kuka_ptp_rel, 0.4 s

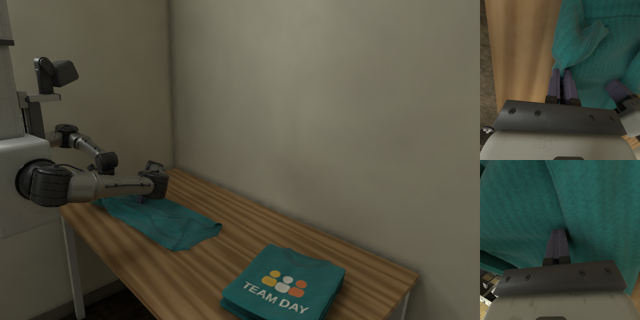R joints 74 5 -88 62 99 -80 -31, 550 65 20, -30 27 -91, 95 -5 -32, 0. L joints 90 28 -102 122 84 -94 1, 394 105 91, 1 24 -97, 100 -5 0, 6. Torso joints 216. Base. Camera -346 -1194 690, 77 57 -29, 60 -80 3

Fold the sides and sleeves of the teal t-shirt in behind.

R: GRIP(0.8)
L: PTP_REL {A1 0.11, A2 -0.52, A3 0.18, A4 1.52, A5 0.60, A6 -0.64, A7 1.97}
L: GRIP(6.7)
